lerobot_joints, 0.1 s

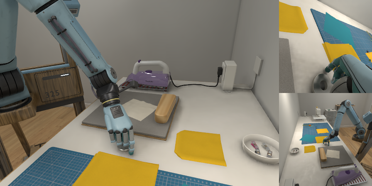R joints -25 34 34 130 81 -47 -40, 606 288 15, 1 0 -100, 100 0 1, 47, tips 15 4 125, 15 89 126, 6 44 74, -10 40 66, -22 39 60. Torso joints 523. Camera 1050 135 412, -82 40 -42, 46 89 -5
{"j1.pos": -24.6, "j2.pos": 33.6, "j3.pos": 34.4, "j4.pos": 129.6, "j5.pos": 81.1, "j6.pos": -46.9, "j7.pos": -40.2, "grip.pos": 49, "thumb_x.pos": 14.7, "thumb_y.pos": 4.2, "thumb_z.pos": 124.6, "index_x.pos": 15.1, "index_y.pos": 89.5, "index_z.pos": 125.6, "middle_x.pos": 5.9, "middle_y.pos": 43.5, "middle_z.pos": 74.4, "ring_x.pos": -10.0, "ring_y.pos": 39.9, "ring_z.pos": 66.1, "little_x.pos": -21.6, "little_y.pos": 38.9, "little_z.pos": 59.8, "t1.pos": 523.5}

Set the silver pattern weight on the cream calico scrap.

{"j1.pos": -24.7, "j2.pos": 33.7, "j3.pos": 34.3, "j4.pos": 129.6, "j5.pos": 80.9, "j6.pos": -47.1, "j7.pos": -39.8, "grip.pos": 43, "thumb_x.pos": 14.7, "thumb_y.pos": 8.1, "thumb_z.pos": 124.6, "index_x.pos": 15.1, "index_y.pos": 85.7, "index_z.pos": 125.6, "middle_x.pos": 6.0, "middle_y.pos": 43.5, "middle_z.pos": 74.5, "ring_x.pos": -10.0, "ring_y.pos": 39.8, "ring_z.pos": 65.9, "little_x.pos": -21.4, "little_y.pos": 38.9, "little_z.pos": 59.8, "t1.pos": 523.4}
